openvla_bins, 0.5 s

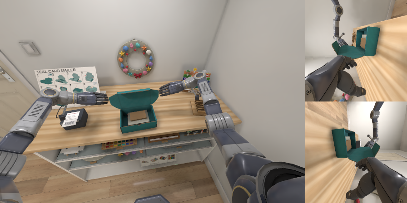R 103 -62 764, -46 12 88, -84 27 -47, 84, tips 15 -2 124, 21 96 125, 4 98 126, -12 97 122, -28 98 106. L -346 3 692, 16 3 99, -99 -1 16, 78, tips 15 -3 125, 21 -93 126, 4 -98 125, -12 -97 121, -28 -98 106. Base. Camera 1430, 0 -74 -67

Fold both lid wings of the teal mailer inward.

127 129 128 128 128 128 223 128 124 127 128 129 128 128 126 128 128 128 128 128 127 128 129 129 129 128 128 128 223 128 128 128 128 128 128 128 128 128 128 128 128 128 128 128 128 128 128
